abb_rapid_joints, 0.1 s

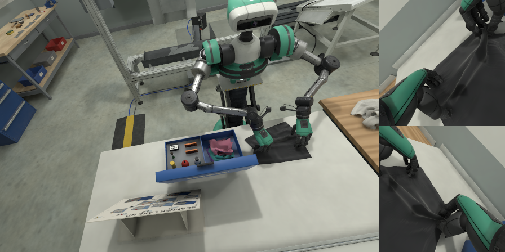R joints 74 36 -83 104 -135 62 -131, 517 -19 903, 1 -1 -100, 90 43 1, 0, tips 16 38 123, 21 51 125, 4 53 125, -13 47 122, -28 49 109. L joints 48 58 -60 116 38 -63 48, 490 175 874, 1 -1 -100, -98 19 -1, 66, tips 15 -6 124, 21 -88 125, 4 -88 125, -13 -88 121, -27 -86 110. Torso joints 280. Base. Camera 974 -364 1781, -62 -4 -78, 12 98 -14
T_ROB_R: MoveAbsJ [74.3,35.8,-83.1,103.8,-135.1,62.2,-131.4], vmax, fine, tool0;
T_ROB_R: g_MoveTo 0.0;
T_ROB_R: Set_thumb [15.6,37.7,123.4];
T_ROB_R: Set_index [20.8,51.3,125.1];
T_ROB_R: Set_middle [3.8,52.9,124.9];
T_ROB_R: Set_ring [-12.8,47.0,121.9];
T_ROB_R: Set_little [-27.8,49.1,109.5];
T_ROB_L: MoveAbsJ [47.8,57.6,-59.7,116.5,37.5,-62.8,47.9], vmax, fine, tool0;
T_ROB_L: g_MoveTo 66.4;
T_ROB_L: Set_thumb [14.9,-6.3,124.4];
T_ROB_L: Set_index [21.0,-87.7,125.3];
T_ROB_L: Set_middle [3.9,-87.7,124.9];
T_ROB_L: Set_ring [-12.7,-88.2,121.4];
T_ROB_L: Set_little [-26.6,-86.2,110.0];
Set_torso [280.4];
Set_base [0.0,0.0,0.0];

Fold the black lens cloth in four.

T_ROB_R: MoveAbsJ [74.4,35.8,-83.0,103.8,-134.8,62.3,-131.6], vmax, fine, tool0;
T_ROB_R: Set_thumb [16.6,49.6,119.4];
T_ROB_R: Set_index [20.3,44.8,122.6];
T_ROB_R: Set_middle [4.3,49.8,123.7];
T_ROB_L: MoveAbsJ [47.7,57.5,-59.7,116.2,37.6,-62.6,47.9], vmax, fine, tool0;
T_ROB_L: g_MoveTo 67.6;
T_ROB_L: Set_thumb [14.9,-5.5,124.4];
T_ROB_L: Set_index [21.1,-87.7,125.3];
T_ROB_L: Set_middle [3.9,-88.9,125.1];
T_ROB_L: Set_ring [-13.0,-88.1,121.9];
T_ROB_L: Set_little [-27.4,-89.5,108.5];
Set_base [0.1,0.0,0.0];
